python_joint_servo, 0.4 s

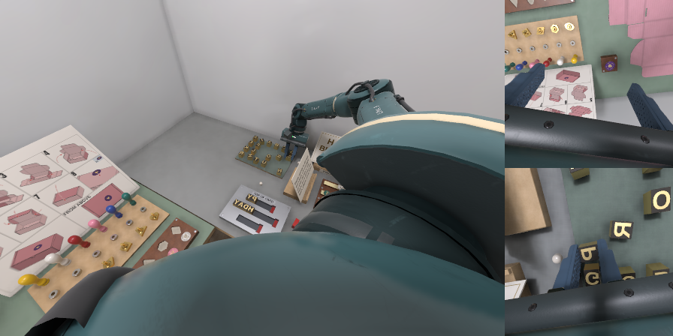R joints 74 66 -114 52 -56 67 -138, 398 -550 33, -10 26 -96, 92 38 0, 23. L joints -28 123 35 93 119 -91 21, 433 392 400, 0 0 -100, 0 100 0, 110. Torso joints 469. Base. Head -41 49. Camera 88 -51 594, 49 -43 -75, -66 -75 0
right.servo_j([1.289, 1.148, -1.991, 0.908, -0.978, 1.167, -2.401])
right.gripper.move(0.023)
left.servo_j([-0.482, 2.143, 0.609, 1.631, 2.073, -1.588, 0.368])
left.gripper.move(0.110)
torso.move(0.469)
base.move(0.000, 0.000, 0.000)
head.move(-0.716, 0.856)

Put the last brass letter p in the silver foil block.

right.servo_j([1.405, 1.231, -1.991, 1.061, -1.083, 1.227, -2.340])
right.gripper.move(0.000)
